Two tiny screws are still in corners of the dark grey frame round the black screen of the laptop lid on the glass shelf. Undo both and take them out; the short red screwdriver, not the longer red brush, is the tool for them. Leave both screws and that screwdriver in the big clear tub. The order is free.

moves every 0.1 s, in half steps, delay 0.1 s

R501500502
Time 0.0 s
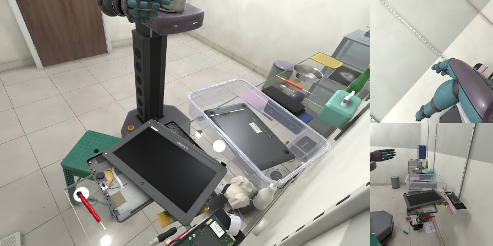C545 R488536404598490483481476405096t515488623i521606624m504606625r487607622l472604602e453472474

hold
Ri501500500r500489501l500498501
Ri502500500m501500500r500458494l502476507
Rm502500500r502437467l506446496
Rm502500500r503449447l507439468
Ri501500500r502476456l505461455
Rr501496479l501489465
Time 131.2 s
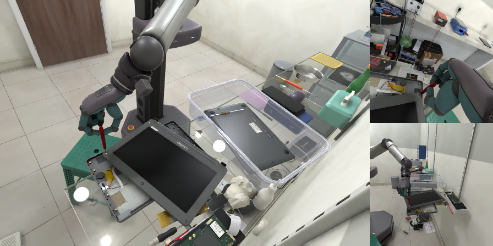C545 R459600335498598480408490462001t518534607i519555608m507545563r489543556l478542551e512521436

R497500502499454498500
R496498501499454498500
R498498501500452500500
R497500500500452500500
R498500501500452500500
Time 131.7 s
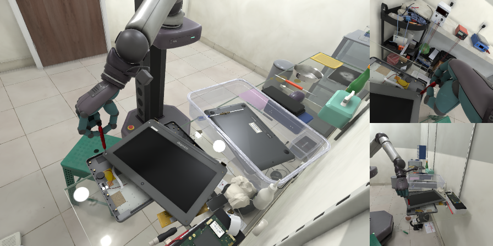C545 R458600335505598481425491434001t518535606i519555608m507545563r489543556l478542551e501512439

R497500500499454498500
R498500501499454498500
R497498500497454500500
R498498501498454501500
R497498500500454500500
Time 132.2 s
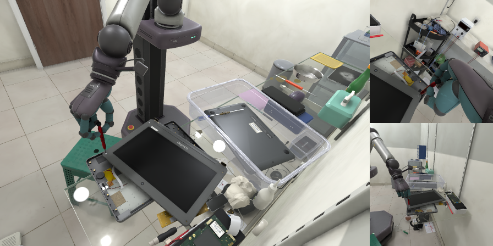C545 R458600334511598483450491414001t518535606i519555608m507545563r489543556l478542551e481507442

R499498498500452500500
R497498500499452498500
R497498500499452498500
R497498500499454498500
R497498500499454498500
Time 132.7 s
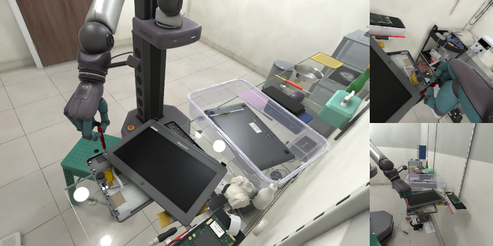C545 R458600334515598488481491402001t518535606i519555608m507545563r489543556l478542551e458511446

R500498500499454498500
R500498500499454498500
R500498500499452498500
R499498498500452500500
R497498500500454500500
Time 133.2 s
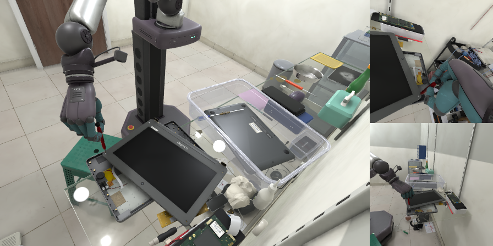C545 R458600333519598493513491401001t518535606i519555608m507545563r489543556l478542551e443522447

R500498500500454500500
R500498500499454498500
R501498502499454498500
R501498502499456498500
R501500502500468500500
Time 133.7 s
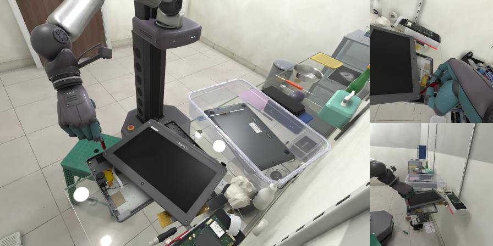C545 R458600333520598499544490411001t518535606i519555608m507545563r489543556l478542551e440535443

hold
hold
R501498504500498500500
hold
hold
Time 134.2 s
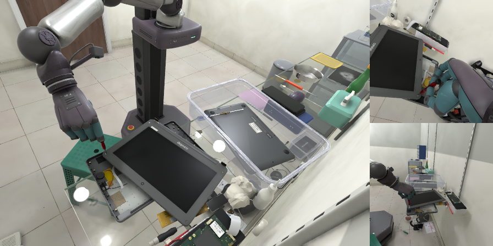C545 R458600333520598502556490418001t518535606i519555608m507545563r489543556l478542551e442541439

hold
Rt500505498
hold
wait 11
R500496503
R500494503
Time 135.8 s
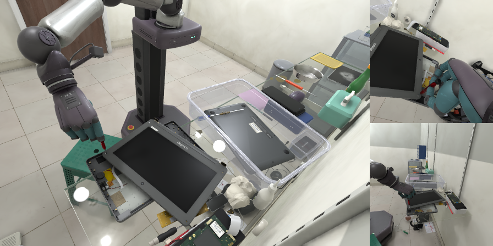C545 R458600333520598502556490418001t518535606i519555608m507545563r489543556l478542551e442541439

R500492503
R501490502498504501500
R504490502503528508500e490456520
R508492504507556515500
R508494507507580515500
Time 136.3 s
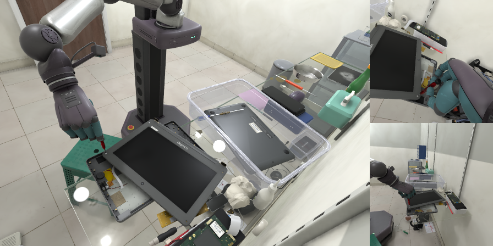C545 R458599333518598502550492414001t518535606i519555608m507545563r489543556l478542551e442539440

R506498508503594510500
R501500507501600504500
R499500506500604500500
R496496505500606500500
R496494505498606501500
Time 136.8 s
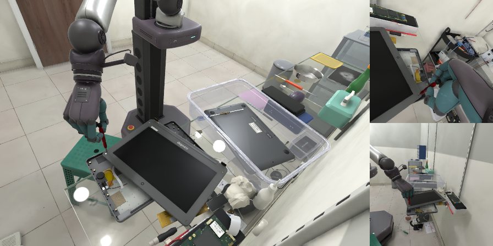C545 R459600334512599496488498401001t518535606i519555608m507545563r489543556l478542551e453516445

R497490502498606501500
R497490502497608502500
R501488502497608502500
R504490502498608504500
R507492502500606503500
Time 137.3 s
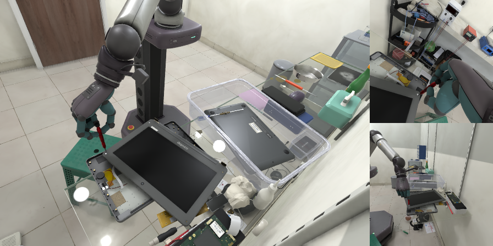C545 R458599334507599489424498435001t518535606i519555608m507545563r489543556l478542551e489511439

R505496504500606503500
R508498504501600502500
R508500504501590502500
R508502504503578500500
R505504506502556499500
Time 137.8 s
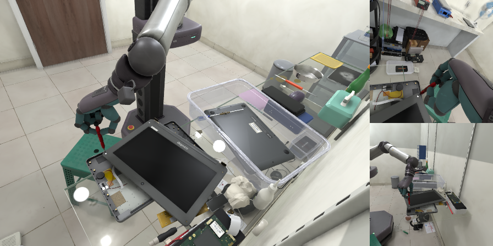C545 R458598334497599487400497498001t518535606i519555608m507545563r489544556l478542551e502528431

R503506508502532499500
hold
hold
hold
hold
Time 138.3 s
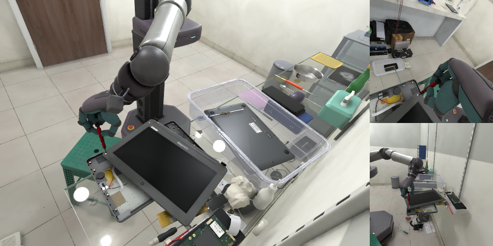C545 R458599334495599489402497518001t518535606i519555608m507545563r489543556l478542551e497541426

hold
R500498503
R500500503
hold
R500502503
hold
R500500503
hold
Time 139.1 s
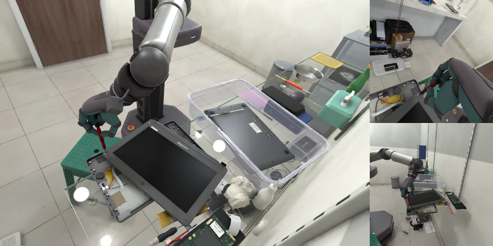C545 R458600334495599489402497517001t518535606i519555608m507545563r489543556l478542551e497542426

hold
hold
hold
R500500503
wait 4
R501496504
R501492504
hold
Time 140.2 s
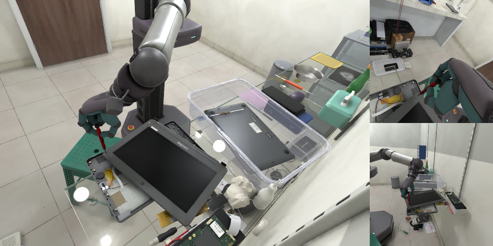C545 R458600334495599489402497517001t518535606i519555608m507545563r489543556l478542551e497542426

R498492504
R498496504
R498498504
R501500504
R501500504
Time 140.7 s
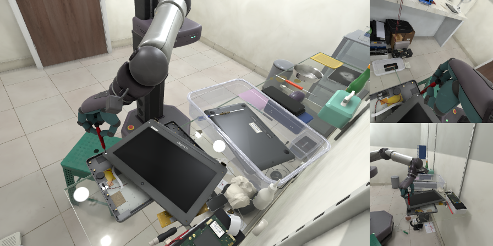C545 R458599334495599489402497517001t518535606i519555608m507545563r489543556l478542551e497541426

R501500504
R500500503
R500500503
hold
hold
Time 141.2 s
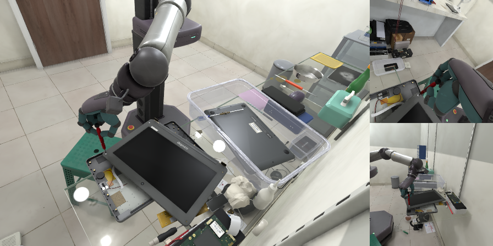C545 R458600334495599489402497517001t518535606i519555608m507545563r489543556l478542551e497541426

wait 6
R500498503500486500500
R500498503500472500500
R500498503500460500500
R500498503498454501500
R500500503498452501500
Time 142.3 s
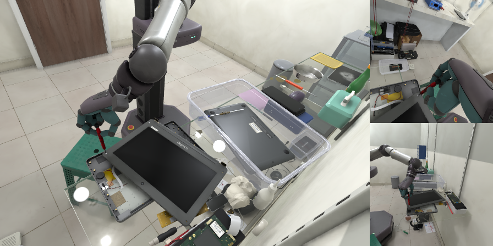C545 R458600334497599488400497503001t518535606i519555608m507545563r489543556l478542551e500535428

R500500503498452501500
R500500503500454500500e496446524
R501498502500454500500
R498498501500454500500
R500498500500454500500
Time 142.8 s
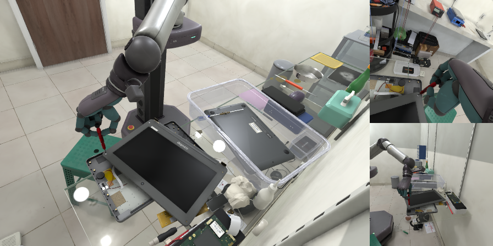C545 R458600334501599488405497470001t518535606i519555608m507545563r489544556l478542551e502523433

R500498500498454501500
R500500500498454501500
R498500501499454498500
R498500501500454500500
R498500501500454500500
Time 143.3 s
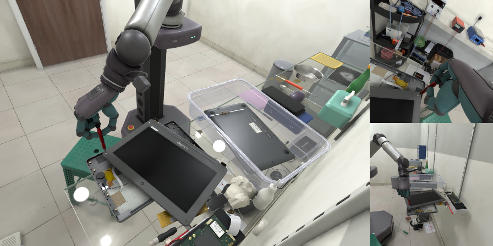C545 R458600333504599488419497441001t518535606i519555608m507545563r489544556l478542551e497515437

R500500500500452500500
R500500500499452498500
R500500500499452498500
R500500500499454498500
R501500502500454500500
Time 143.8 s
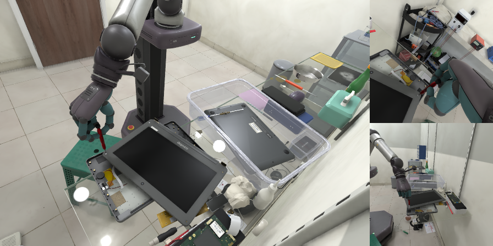C545 R458600333508599490443497418001t518535606i519555608m507545563r489544556l478542551e484510440

R500500503500454500500
R500500503500454500500
R498500501499454498500
R500500500499454498500
R500500500499454498500
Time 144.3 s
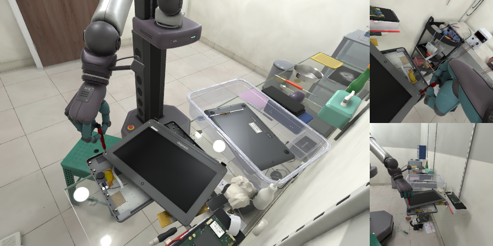C545 R458600333510599493472497404001t518535606i519555608m507545563r489544556l478542551e468510442

R501500502499452498500
R501500502500452500500
R500498503500454500500
R500498503500454500500
R501500502499454498500
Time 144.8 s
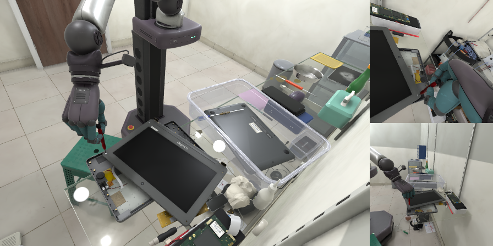C545 R459600333512599497504497400001t518535606i519555608m507545563r489544556l478542551e452518444

R501500502499454498500
R501500502499454498500
R501500502500452500500
R500500503500452500500
R501500502500452500500
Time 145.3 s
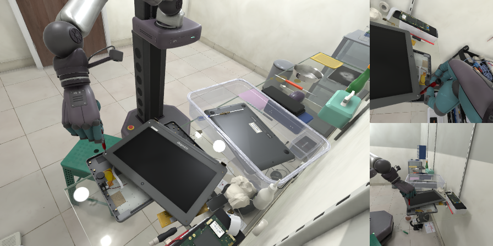C545 R459600333512599501536496407001t518535606i519555608m507545563r489544556l478542551e444528443

R502500503502456499500
R502500503502468499500
hold
hold
hold
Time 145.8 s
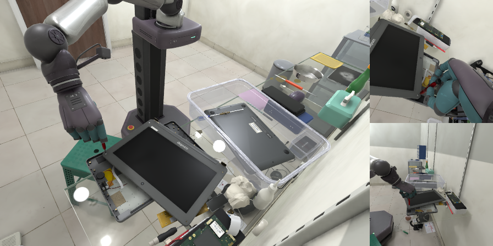C545 R459600333512599504557496418001t518535606i519555608m507545563r489544556l478542551e445539438

hold
R500498503
R500494503
R500492503
R500490503500506500500
R500490503499532498500
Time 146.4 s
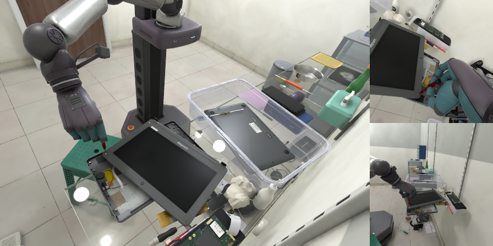C545 R459600333512599504557497418001t518535606i519555608m507545563r489544556l478542551e445539438

R498492507499564498500e481418545
R497496510499590498500e502388549
R500498510499602498500
R499500508500604500500
R499500506500604500500
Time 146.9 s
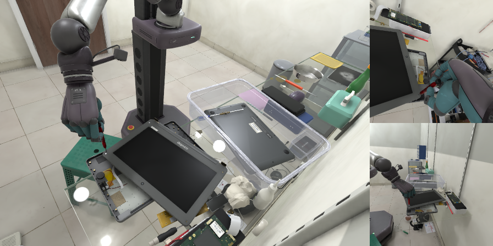C545 R459599333514599499512497401001t518535606i519555608m507545563r489544556l478542551e445524445

R496496505498606501500
R496492505498606501500
R498492504497606502500
R500490503497606502500
R501490502497608502500
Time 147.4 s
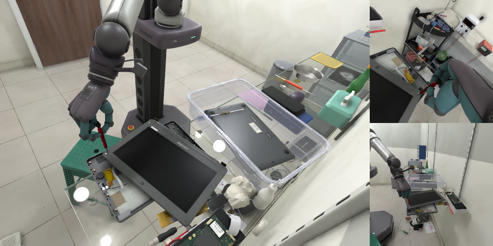C545 R458600334510599491443498418001t518535606i519555608m507545563r489544556l478542551e477509441

R504490502500608503500
R505492504500608503500
R507494502500604503500
R508498504501596502500
R508500504501588502500
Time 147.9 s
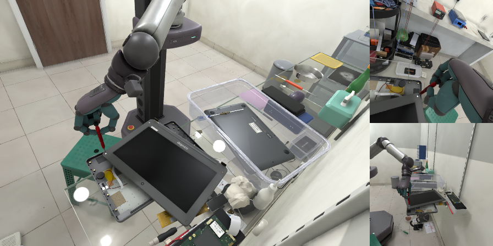C545 R457599334500599486403497478001t518535606i519555608m507545563r489544556l478542551e502521434

R506502505503574500500
R506504505503550500500
hold
hold
hold
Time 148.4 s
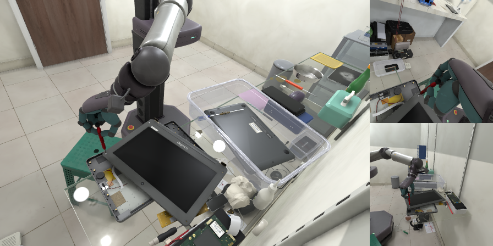C545 R458599334494599488402496517001t518535606i519555608m507545563r489544556l478542551e498541426

hold
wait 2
R498500504
R496500505
hold
R499500506
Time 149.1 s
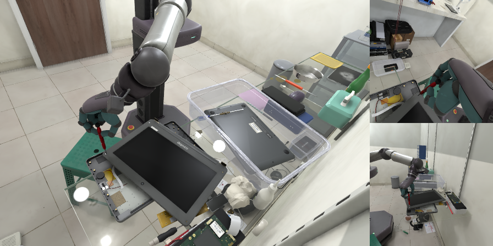C545 R458600334494599488402496518001t518535606i519555608m507545563r489544556l478542551e498541426

R501502504
hold
hold
hold
hold
R498500504498486501500
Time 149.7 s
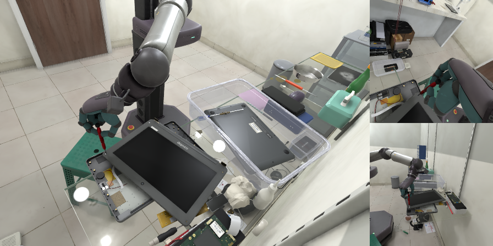C545 R458600334494599488402496518001t518535606i519555608m507545563r489544556l478542551e498541426

R497500502498470501500
R498500501500458500500
R500500503500454500500e518430527
R500500503500454500500
R500500503500454500500
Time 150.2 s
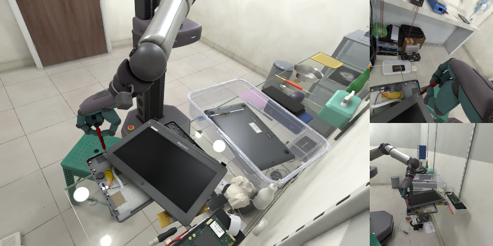C545 R458600334497599487400496496001t518535606i519555608m507545563r489544556l478542551e502532429

R501500502500452500500
R501500502500452500500
R500500500498452501500
R498498501498454501500
R498498501497454500500
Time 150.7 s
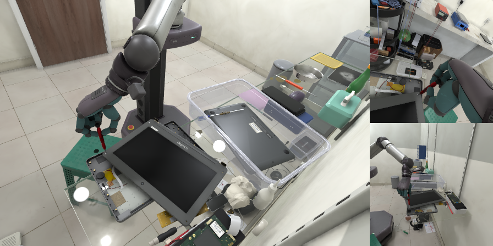C545 R458600334501599487407496464001t518535606i519555608m507545563r489544556l478542551e501521434

R500498500499454498500
R497500500500454500500
R497500500500454500500
R497500500500454500500
R500500500499454498500
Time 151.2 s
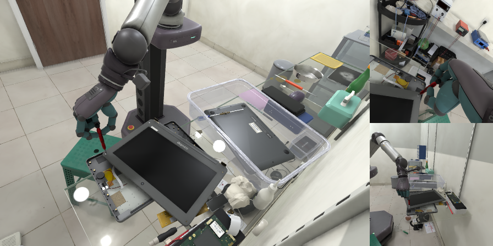C545 R458600334505599488423496436001t518535606i519555608m507545563r489544556l478542551e495513438

R500500500500454500500
R500500500500454500500
R500500500500452500500
R498500501499452498500
R498500501499452498500
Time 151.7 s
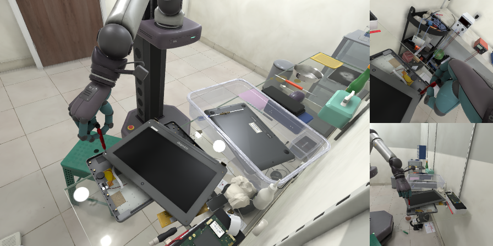C545 R458600333509599491448496415001t518535606i519555608m507545563r489544556l478542551e481510440

R498500501499454498500
R500500500499454498500
R501500502500454500500
R501500502500454500500
R500500500500454500500
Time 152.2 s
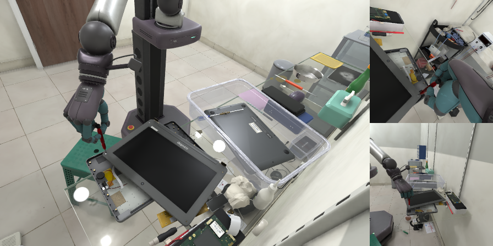C545 R458600333512599494478496402001t518535606i519555608m507545563r489544556l478542551e463512443

R500500500499454498500
R498500501499454498500
R500500503499452498500
R500500503499452498500
R501500502499452498500
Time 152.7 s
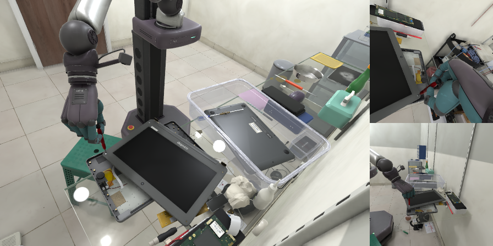C545 R459600333513599497511496401001t518535606i519555608m507545563r489544556l478542551e449520445

R501500502502454499500
R501500502500454500500
R501500502500454500500
R501500502500454500500
R501500502500456500500
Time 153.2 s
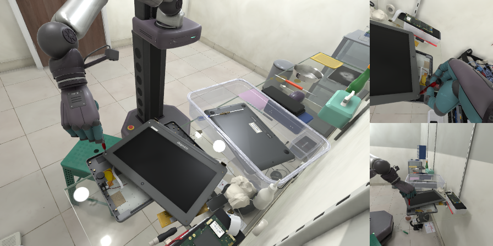C545 R459600332513599502542496409001t518535606i519555608m507545563r489544556l478542551e443532442

R502500503500468500500
R501500504
R501500504
hold
hold
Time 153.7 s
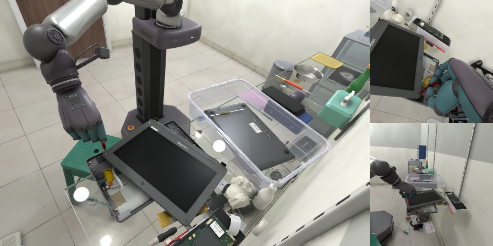C545 R459600333513599504557496418001t518535606i519555608m507545563r489544556l478542551e445539438

hold
R500498503
R500496503
R500492503
R502490503500504500500
R501490504498528501500e480462523
R501492507498556501500
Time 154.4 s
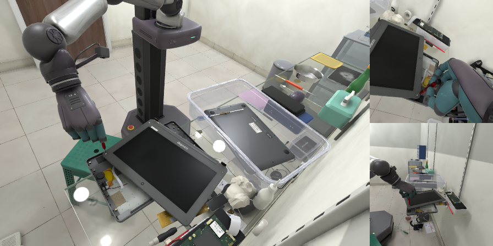C545 R459599333513599504556496417001t518535606i519555608m507545563r489544556l478542551e445539438

R499494508497580502500
R500498510498594501500
R501500507498602501500
R499500508498604501500
R496496505498606501500
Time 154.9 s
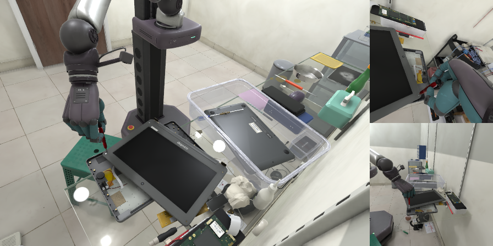C545 R459600333512599497502497400001t518535606i519555608m507545563r489544556l478542551e448520445

R495494506498606501500
R495492504498608501500
R498492504498608501500
R501490502497608502500
R504490502498606504500
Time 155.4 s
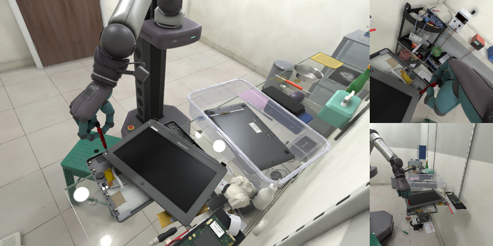C545 R458600334507599490434497425001t518535606i519555608m507545563r489544556l478542551e483510440

R504492502500606503500
R507494502501606502500
R507498502501598502500
R508500504501584502500
R508500504501572502500
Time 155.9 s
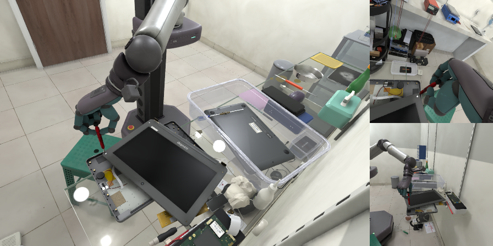C545 R457599334498599488401496486001t518535606i519555608m507545563r489544556l478542551e501525432

R506500505503558500500
R505502506
R503504508502518499500
R502502506
hold
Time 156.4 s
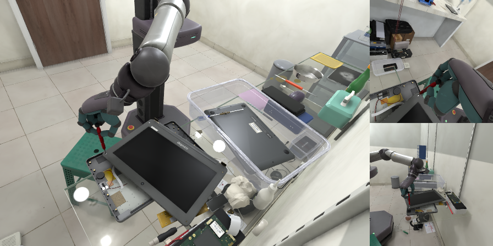C545 R458599334494599490402496517001t518535606i519555608m507545563r489544556l478542551e496543426

hold
hold
hold
R499498506
R499500508
R499500508
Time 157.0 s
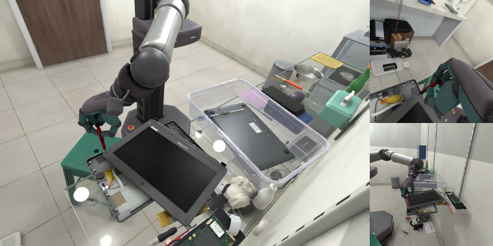C545 R458600334494599490402496518001t518535606i519555608m507545563r489544556l478542551e496543426

R498502507
hold
hold
hold
hold
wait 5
